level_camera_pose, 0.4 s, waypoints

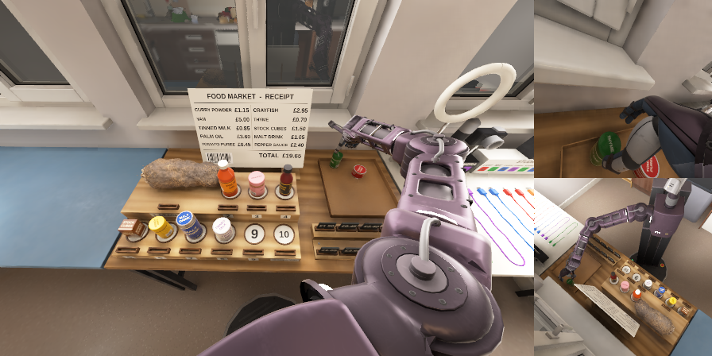R 323 518 597, -15 98 14, 72 1 70, 60, tips 13 3 104, 20 75 106, 5 75 105, -8 34 56, -18 33 50. Base. Head -28 51. Camera 639, 0 77 63, 100 0 0
R581629399485598514572501570060t500500500i500500500m500500500r500500500l500500500 B500500500 E500500

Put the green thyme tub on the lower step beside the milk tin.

R581634399486598515572500570060i500499500
